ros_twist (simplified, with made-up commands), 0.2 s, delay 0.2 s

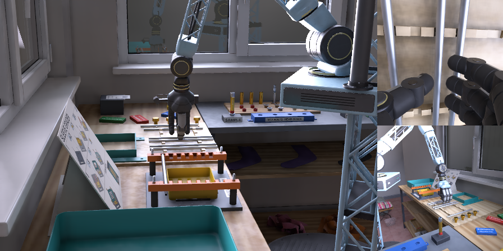R 579 122 65, 11 -18 -98, 49 -85 21, 16, tips 0 -21 176, 30 18 178, 0 18 178, -30 18 178. Base. Camera -197 1828 627, 38 -88 -28, -92 -40 0

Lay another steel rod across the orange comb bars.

twist: {linear: {x: -0.008, y: -0.005, z: -0.067}, angular: {x: -0.04, y: 0.04, z: 0.00}}
gripper: {position: 0.015}
thumb: {thumb_x: 0.000, thumb_y: 0.000, thumb_z: 0.000}
index: {index_x: 0.000, index_y: 0.000, index_z: 0.000}
middle: {middle_x: 0.000, middle_y: 0.000, middle_z: 0.000}
ring: {ring_x: 0.000, ring_y: 0.000, ring_z: 0.000}
cmd_vel: {linear: {x: 0.000, y: 0.000}, angular: {z: 0.00}}
